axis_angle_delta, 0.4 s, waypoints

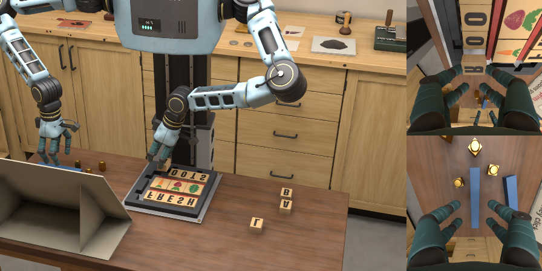R 270 -317 65, 0 0 -100, 100 -9 0, 46, tips 19 -31 131, 19 31 131, -19 31 131, -19 -31 131. L 240 -1 75, -3 -34 -94, 100 -9 0, 35, tips 19 25 131, 19 -26 131, -19 -17 129, -19 18 129. Base. Camera 1584 391 991, -84 -16 -51, -19 98 0

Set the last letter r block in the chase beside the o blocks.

right position: 0.0 0.0 0.0; thumb: 0.0 0.0 0.0; index: 0.0 0.0 0.0; middle: 0.0 0.0 0.0; ring: 0.0 0.0 0.0
left position: 0.0 0.2 -0.1; rotation: -0.81 0.59 -0.03 0.1; gripper: 2.1; thumb: 0.0 -0.5 -0.1; index: 0.0 1.0 -0.2; middle: 0.0 -0.1 0.0; ring: 0.0 0.1 0.0
base: 0.0 0.0 0.0
